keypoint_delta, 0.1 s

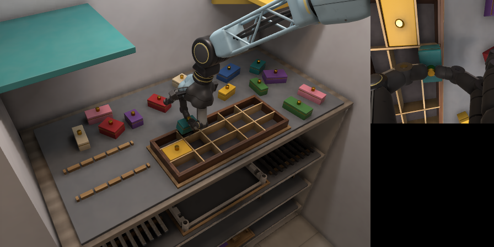R 12 684 771, -22 97 7, -46 -17 87, 9, tips 0 -19 157, 30 103 173, 0 13 159, -30 95 176. Camera 793, 0 67 74, 100 0 0

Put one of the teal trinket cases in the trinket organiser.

R503506502496499512505501497t500510495i500506496m500483490r500500500
